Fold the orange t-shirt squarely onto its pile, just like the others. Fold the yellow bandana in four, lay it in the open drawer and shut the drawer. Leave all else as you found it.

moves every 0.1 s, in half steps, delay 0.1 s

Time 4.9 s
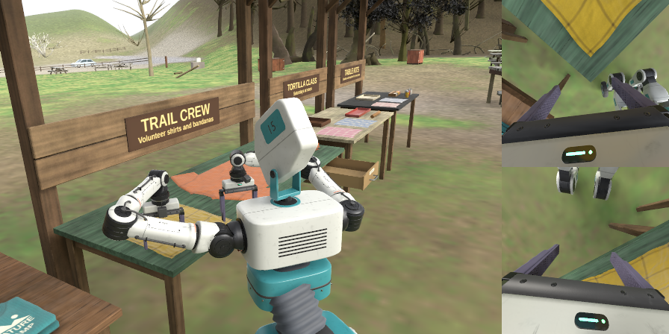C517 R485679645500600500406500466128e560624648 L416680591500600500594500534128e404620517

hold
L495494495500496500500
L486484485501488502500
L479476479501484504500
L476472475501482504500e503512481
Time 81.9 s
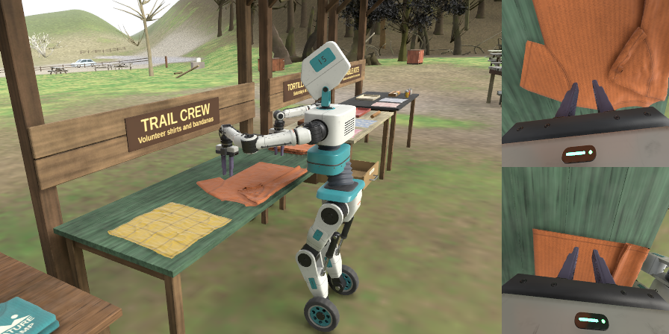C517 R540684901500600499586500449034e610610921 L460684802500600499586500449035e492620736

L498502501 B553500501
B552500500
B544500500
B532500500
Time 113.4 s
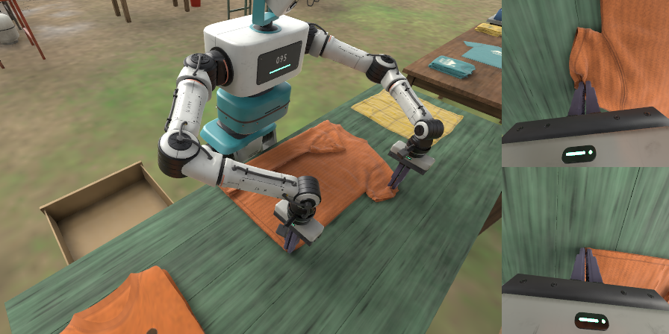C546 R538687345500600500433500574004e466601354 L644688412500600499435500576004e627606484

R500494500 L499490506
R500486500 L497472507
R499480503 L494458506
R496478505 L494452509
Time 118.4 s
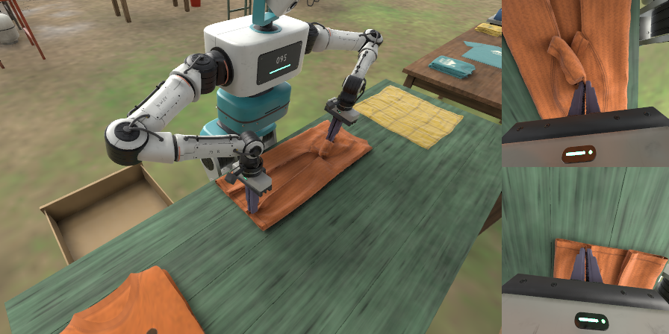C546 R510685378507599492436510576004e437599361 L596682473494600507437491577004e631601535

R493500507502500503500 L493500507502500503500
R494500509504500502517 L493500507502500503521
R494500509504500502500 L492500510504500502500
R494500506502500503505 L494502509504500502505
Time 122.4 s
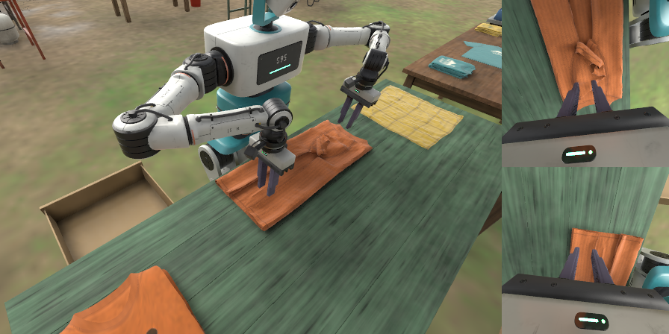C546 R519656376500600500436500577030e447590357 L602656464494600507437491577030e633591530

hold
hold
B496500500
B484500500
B469500500
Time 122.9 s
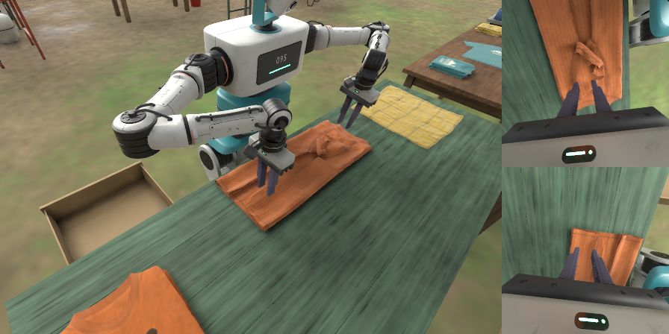C546 R518656378500600500436500577030e445590359 L600656466493600507437490577030e631591532

B456500500
B448500499
B447500499
B453500500
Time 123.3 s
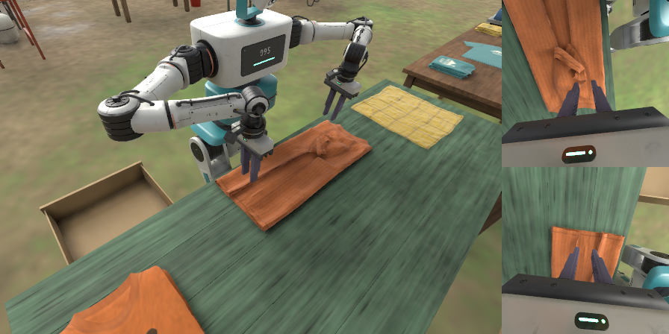C546 R502656394500600500436500577030e430590375 L585656482494600507437491577030e616592547

B464500500
B479500500
hold
hold
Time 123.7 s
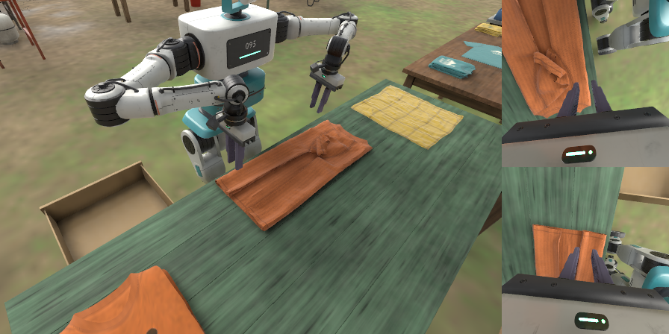C546 R495655402500600500436500577030e423590383 L578655490494600507437491577030e609591555

L513504487501494502497 B500500500
L519506478502486503500
L526512474504482502500
L533520467503482501500
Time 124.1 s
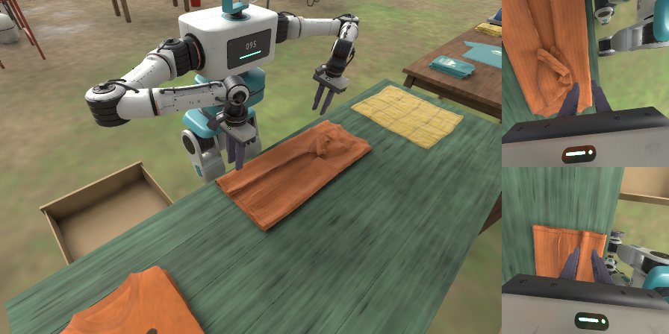C546 R495655402500600500436500577030e423590383 L582657486492599508431488571028e609592552

L539530461502480503491
L541536460502478503487
L542542458504476502500
L544546457504478502500
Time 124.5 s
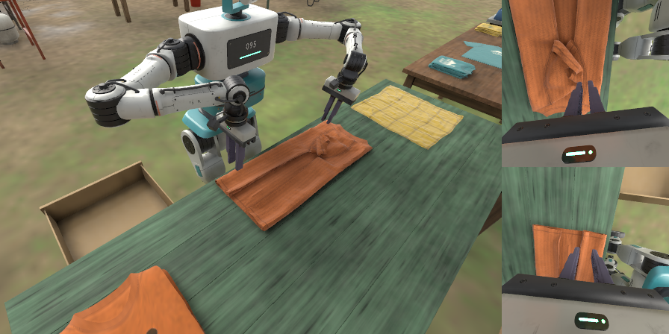C546 R495656402500600500436500577030e423590383 L591665477487599509420484558014e610596545

L546554456501488502500
L544560457e499518465
L540562462e498518463
L534558468
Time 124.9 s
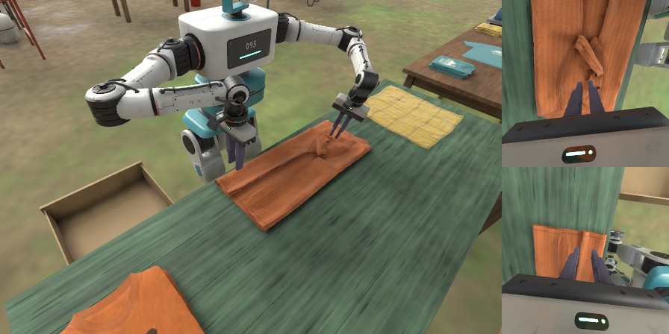C546 R495656402500600500436500577030e423590383 L600678468485598510417482554014e610600536

L520536483
hold
hold
hold
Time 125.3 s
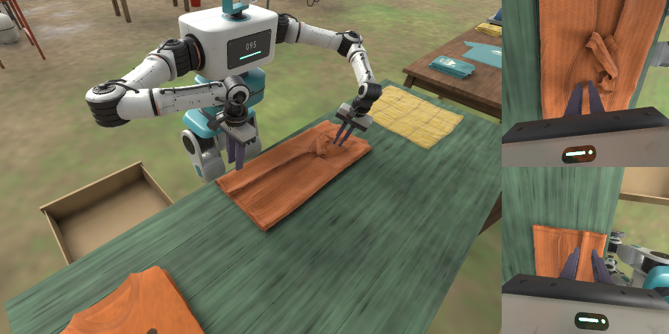C546 R495656402500600500436500577030e423590383 L602682466486599509418483554014e610602533

L502500499
L502504499
L500506500
L500508500
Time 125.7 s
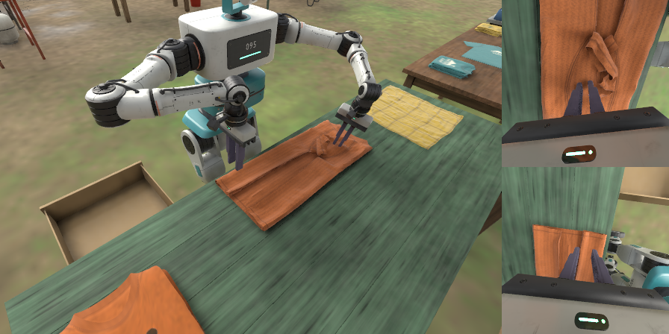C546 R495656402500600500436500577030e423590383 L603683465486599509418483554014e610603533

L500510500
L500510500
L500510500
L500508500
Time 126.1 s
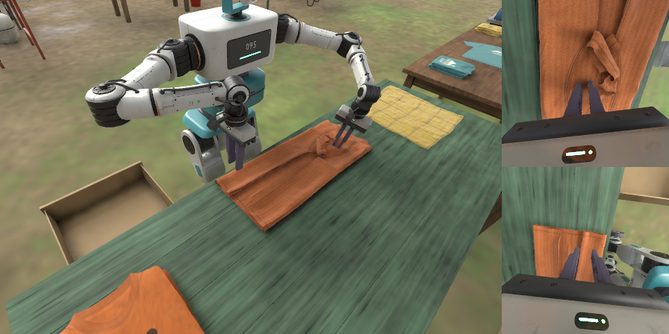C546 R495656402500600500436500577030e423590383 L603685465486599509418483554014e609604533

L500508500
L500510500
L500510500
hold
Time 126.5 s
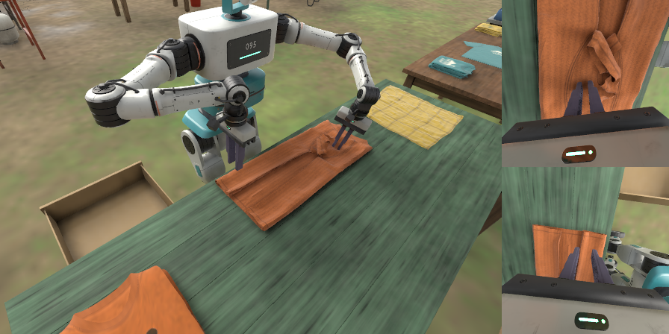C546 R495656402500600500436500577030e423590383 L603686465486599509417484554014e609604533

L500500500
hold
hold
hold
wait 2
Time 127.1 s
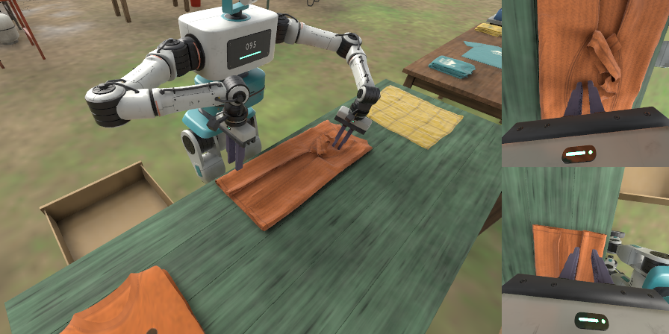C546 R495656402500600500436500577030e423590383 L603686465486599509418483554014e609604533

L495504503497498495509
L492504505495498492518
L490504507496500493500
L488504508497500495527
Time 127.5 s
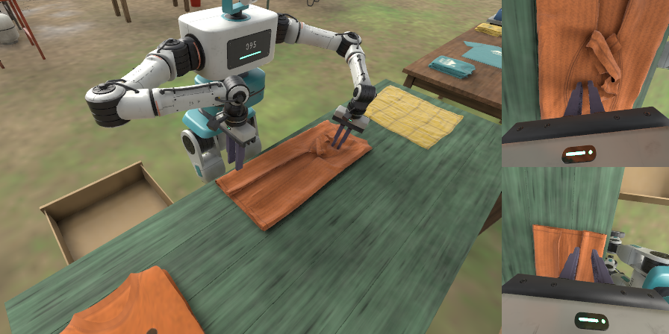C546 R495656402500600500436500577030e423590383 L601686466491599506416489554015e610604536

L488502508497500495500
L493504507498500497513
L493504507499500498500
L493504507499500498510
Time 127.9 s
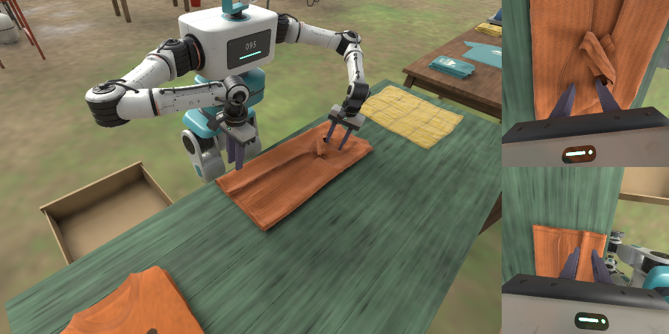C546 R495656402500600500436500577030e423590383 L600686467494600504416493554050e610604538

L489504509499500498500
L491504508499500498509
L489504509
L491504508502500499509
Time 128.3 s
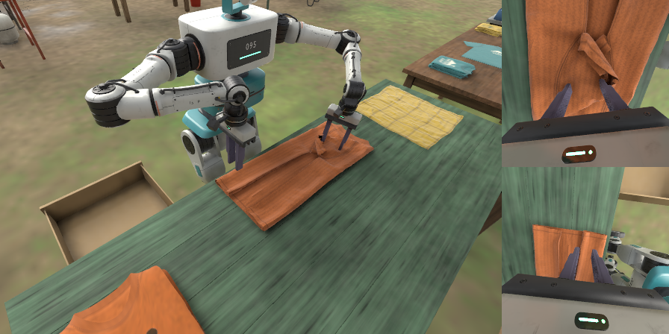C546 R495656402500600500436500577030e423590383 L598686468496600502416495554069e610604540

L490504507
L490502507500500500509
L489504509
L491504508500500500509
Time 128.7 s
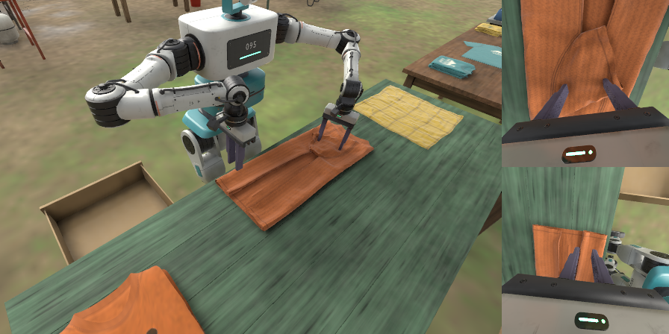C546 R495656402500600500436500577030e423590383 L596686470497600502416496554087e610604541

L490504507
L490502507501500502510
L489502509501500502500
L491504508500500500509
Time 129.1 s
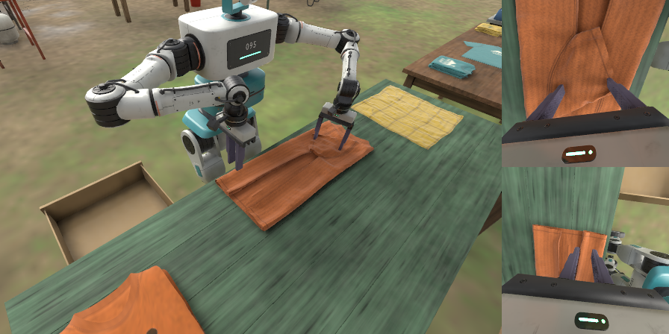C546 R495656402500600500436500577030e423590383 L594686471497600502416497554106e610604542

L490504507
L490502507501498502509
L489502509
L491502508500500500500
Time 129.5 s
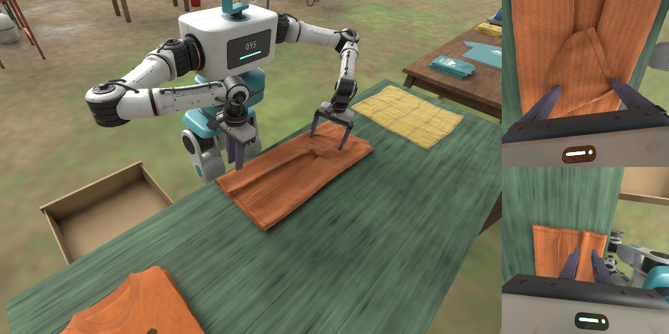C546 R495656402500600500436500577030e423590383 L592686472498600501416497554124e610604543

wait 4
L498502501
hold
hold
R511500488500492500500 L498486501501498502497
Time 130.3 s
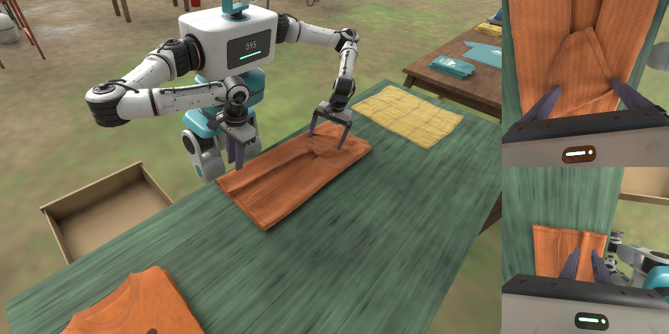C546 R495656402500600500436500577030e423590383 L591686473498600501416498554124e610604544

R523500476500484500500 L498470501502496499505
R526500471500480500500 L500462500501496497500
R527500468500480500500 L500462500499494498506
R528500470500476500500 L500466500500488500500
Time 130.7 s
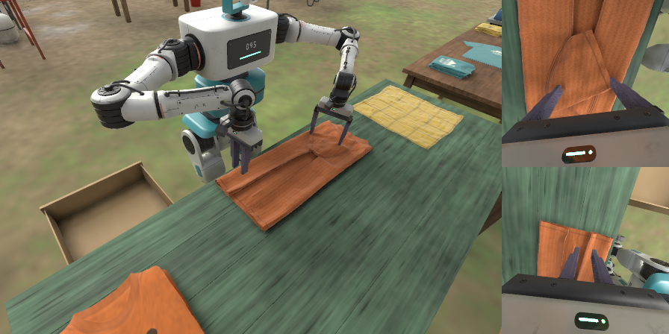C546 R500656396499600500426499567030e427590382 L591679473499600501414499551115e610601545

R528500473499472498503 L498472497500482500495
R529500474499472498500 L495476496500476500500
R530500473500470500500 L491476494500472500494e502484492
R534500476500468500500 L485476491500472500500
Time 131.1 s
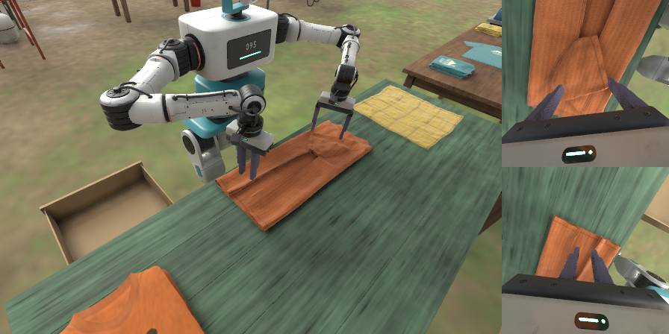C546 R507656390499600500413499549030e433591380 L590673472499600501406499535104e610599544

R535500477499466498505 L480474487500472500493
R538500478499466498500 L474476486500470500500
R542500480500466500500 L469476482500468500494
R544500483500464500500 L463478479501468502500
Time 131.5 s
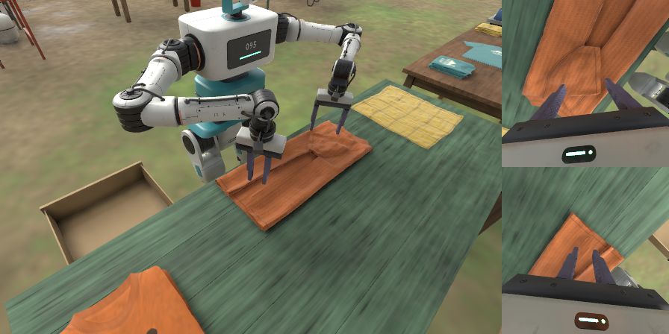C546 R516656385499600501403499524035e441591380 L584667469499600500401499512091e610597539

R546500487499464498500e540492500 L459478477501468502493
R547500488499464498500 L454478473500468500500
R549500492499464498504 L447480470500468500493
R549500495499464498500 L441482464500468500500
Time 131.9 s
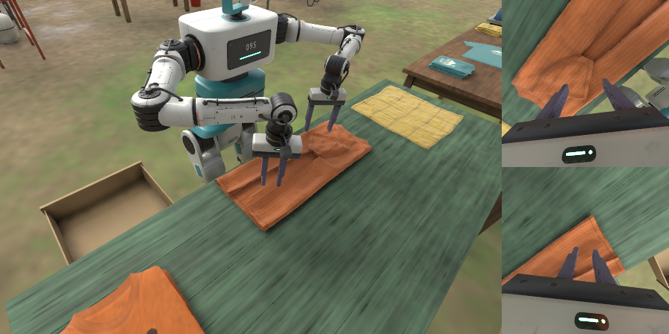C546 R526656383500600500400500496035e451590380 L574663463499600500401499487077e610596529

R548500497500464500506 L437484462500468500494
R549500502500464500500 L432484461498468501500e483488430
R551500505499466498500e551498510 L429486460499468503494
R550498508499466498500e545492511 L428488458501470502500
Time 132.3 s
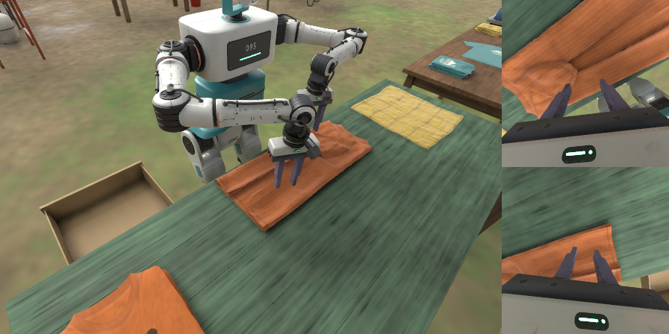C546 R537656383499600500405499469041e463590382 L559659454499600500407499463065e606593513

R550500511499466498500 L424490456500470500494
R549504513500468500500 L423492454498470501500
R547500515499470498503 L422490453498472501495
R544500517499470498500 L421494456498474501500
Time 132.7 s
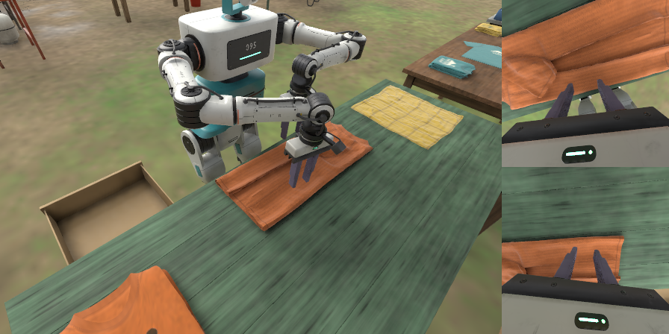C546 R548656386500600500416500446044e473590385 L542657444499600500417500444054e597592496

R541500519499472498500 L423496454498476501495
R539500520500474500500 L427496457498476501500
R537500521500476500500 L428496458498478501497
R535500520499478498500 L432498461498480501500
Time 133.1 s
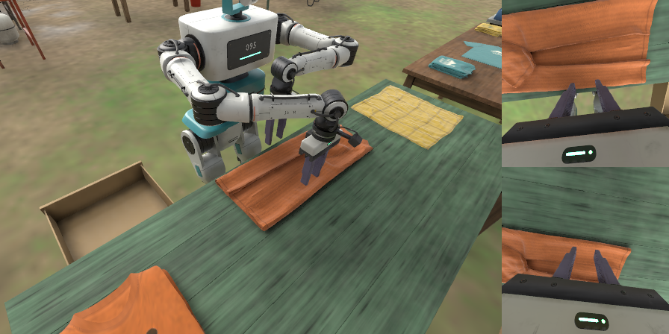C546 R557656390499600500428500430044e482591389 L525656435499600500429499429046e584592481

R531500518499480498503 L439500465498482501500
R518500510500488500500 L465500480
R505500504 L491500494500498500500
hold
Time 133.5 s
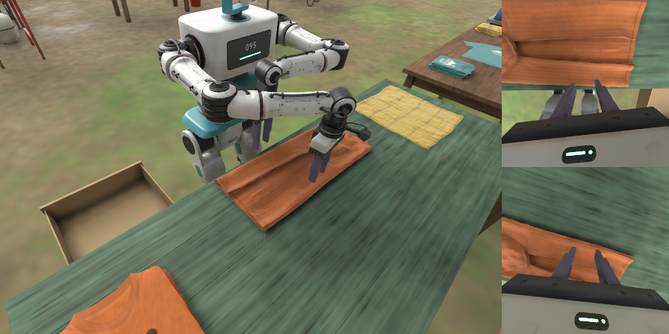C546 R561656393499600500436500423047e486591392 L517656430499600500435499424046e577592476

L500500500
hold
hold
B500500501
B498500507
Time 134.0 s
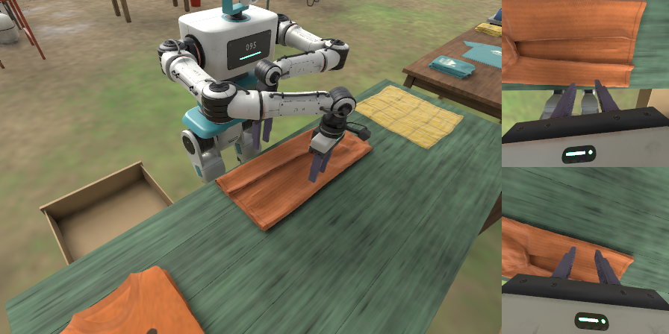C546 R561656393500600500436500424047e486591392 L517656430499600500435499424046e577592476

B494500518
B489500531
R502498503 L501500502 B485499542
L501500502 B481499552
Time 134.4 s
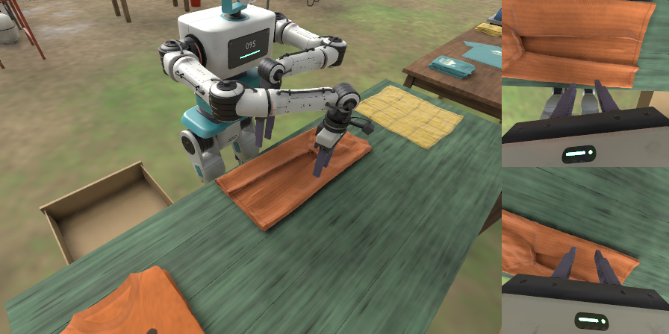C546 R568656403500600500442500418047e493591396 L521656436499600500442499418046e577592487

B479499561
L501500502500498500500 B477499568
R501500502 B475498572
B474498574
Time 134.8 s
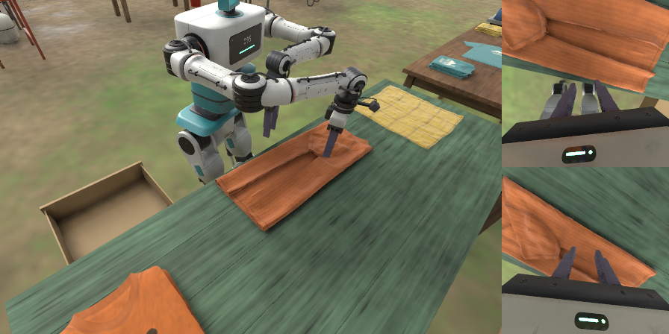C546 R580656430499600500460500408047e508591408 L527656453499600500461499408046e571592514

B475498574
B476498571
L500500500 B478499566
B480499559
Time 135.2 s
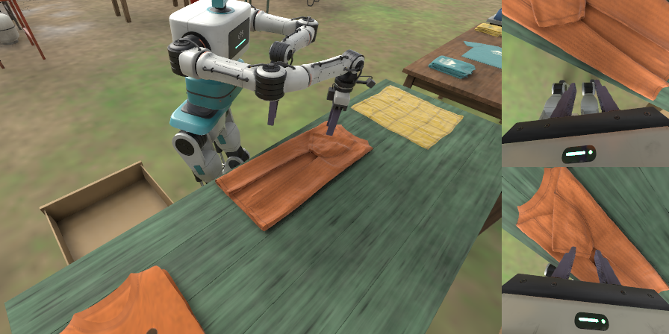C546 R586656461499600500482499402047e522591424 L529656472499600499482499402046e559592541

B483499550
B486499539
R501500497 L501500497 B490500528
R501500497 B495500515
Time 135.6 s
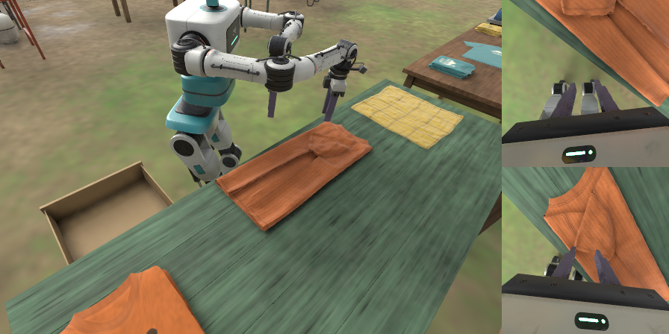C546 R586656479500600499494499400047e527591434 L529656482499600499495499400046e549592555

R501500497 L499500498500502500500 B499500503
B501500494
L499500498500500500500 B500500487
L500500500 B500500481
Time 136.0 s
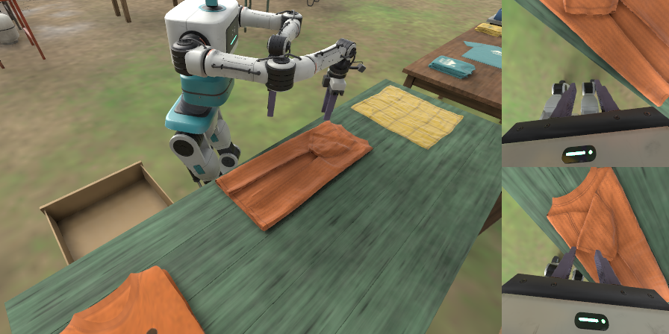C546 R586656478500600500493500400047e526591433 L528656481499600499493499400046e550592554

B500500474
R499500498 B500500467
B500500461
R499500498 L499500498 B500500456
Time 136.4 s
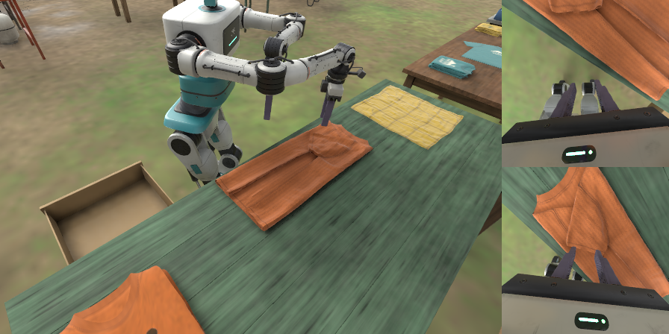C546 R580656465500600500483500401047e516591426 L524656474499600499483499401046e552592544

B500500450
B500500444
R499500498 B500500439
B499500435
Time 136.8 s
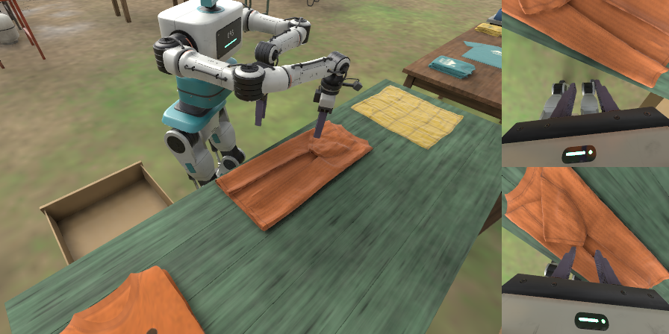C546 R569656443500600500467500406047e499591416 L514656463499600499467499406046e554592527

B499500431
B500500428
B501500425
L499500498 B500500422
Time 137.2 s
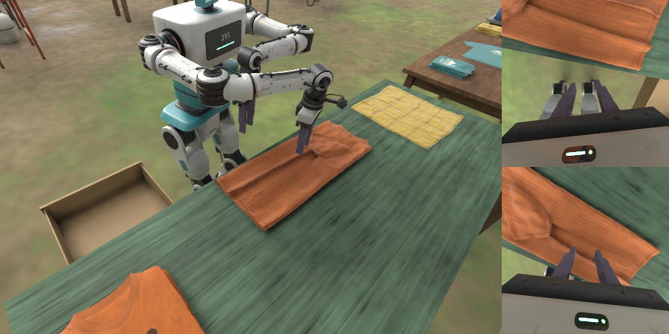C546 R548656420500600500447500415047e474591408 L499656450499600500447499415046e553592504

B500500420
B500500419
B500500418
R500500500 B500500418
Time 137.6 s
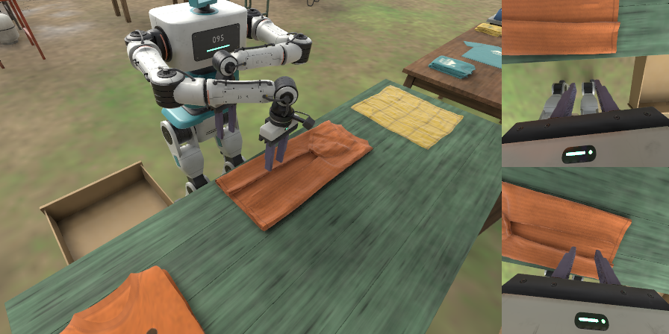C546 R519656399500600500427500431047e445591406 L480656441499600500427499431046e545592480

B500500418
B500500419
B500500420
B500500423
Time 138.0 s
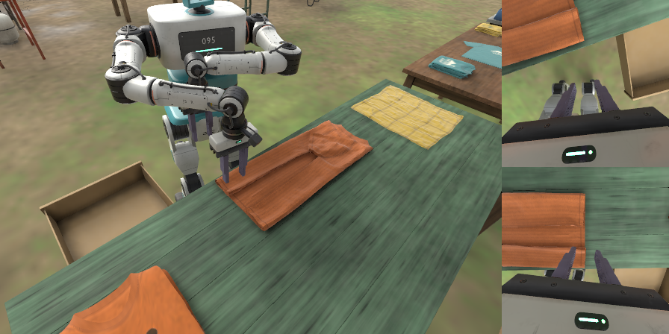C546 R486656386500600500412500452047e416591412 L458656437499600500412499452046e531592458

B500500425
B500500428
B500500432
B500500437
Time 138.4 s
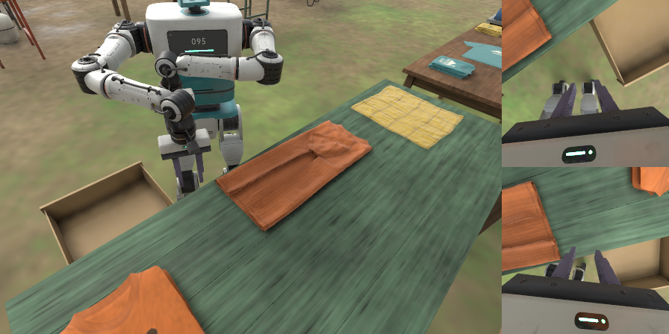C546 R455656382500600500404500473047e392591423 L439656437499600500404499473046e515592442

B500500441
B500500446
B500500451
L503500501 B500500457
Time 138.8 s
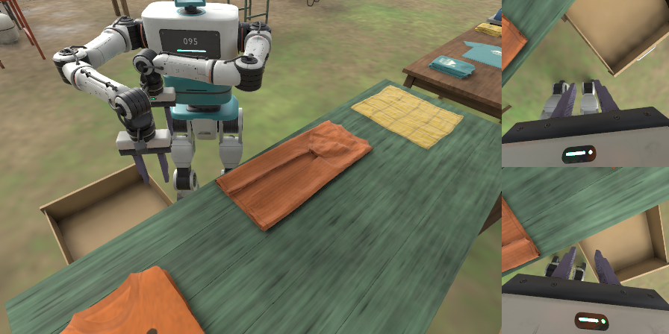C546 R431656384500600500401500489047e376591435 L425656441499600500401499489046e500592432

R502500499 B500500463
B500500469
B500500476
B500500483
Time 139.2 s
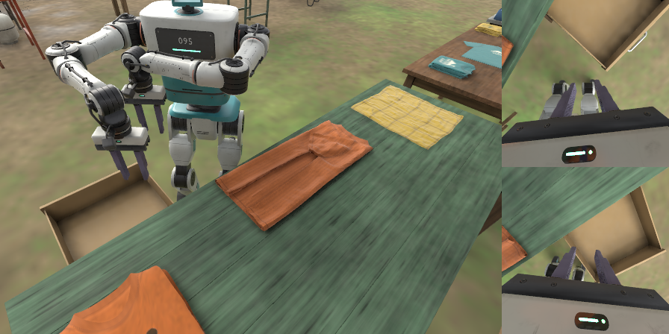C546 R417656386500600500400500499047e368591443 L417656444499600500400499499046e491592428

R503500501 L502500499 B500500489
hold
hold
hold
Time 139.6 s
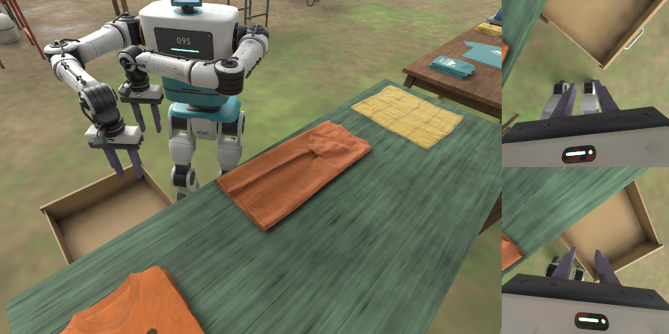C546 R415656387500600500400500501047e367591444 L416656445499600500400499501046e490592427

B501500502
B503500510
B506500522
B509500534
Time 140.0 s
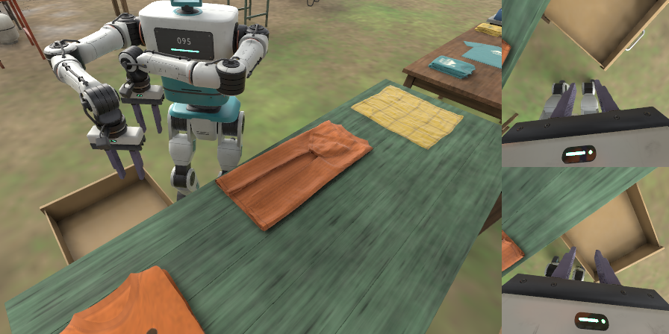C546 R419656385500600500400500498047e369591440 L418656442499600500400499498046e493592427

R503500498 L502500499 B511501544
L502500499 B513501553
R503500501 B516501561
B518501568
